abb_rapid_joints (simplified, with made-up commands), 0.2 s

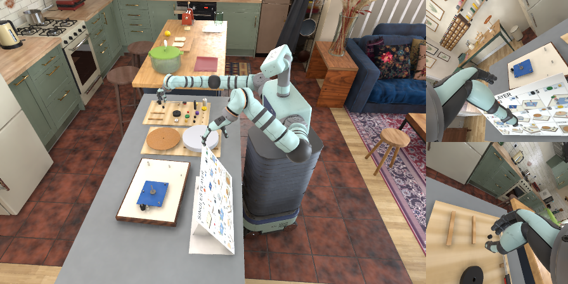R joints 79 46 -37 53 65 -111 100, 695 -392 132, -2 -3 -100, 59 -81 2, 25, tips 13 20 104, 20 58 105, 5 58 105. L joints 114 89 -62 99 129 -118 87, 496 333 391, 0 0 -100, -98 -20 0, 81, tips 13 10 103, 18 -89 104, 3 -90 105. Torso joints 211. Base. Camera 666 1092 1089, -15 -72 -68, -98 20 1
T_ROB_R: MoveAbsJ [78.5,45.6,-37.1,52.6,65.0,-111.3,100.3], v10, fine, tool0;
T_ROB_R: g_MoveTo 25.2;
T_ROB_R: Set_thumb [12.9,20.5,104.5];
T_ROB_R: Set_index [20.1,58.3,105.5];
T_ROB_R: Set_middle [5.5,58.3,105.1];
T_ROB_L: MoveAbsJ [114.0,89.1,-62.1,98.9,128.9,-117.8,87.0], v10, fine, tool0;
T_ROB_L: g_MoveTo 80.6;
T_ROB_L: Set_thumb [12.7,10.3,103.3];
T_ROB_L: Set_index [17.8,-89.0,104.3];
T_ROB_L: Set_middle [3.5,-89.5,105.3];
Set_torso [210.7];
Set_base [0.0,0.0,0.0];

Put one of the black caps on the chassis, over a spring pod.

T_ROB_R: MoveAbsJ [77.9,47.2,-36.8,52.1,64.6,-107.5,94.9], v80, fine, tool0;
T_ROB_R: g_MoveTo 24.7;
T_ROB_R: Set_thumb [12.9,20.8,105.0];
T_ROB_R: Set_index [20.1,58.2,105.9];
T_ROB_R: Set_middle [5.5,57.9,104.9];
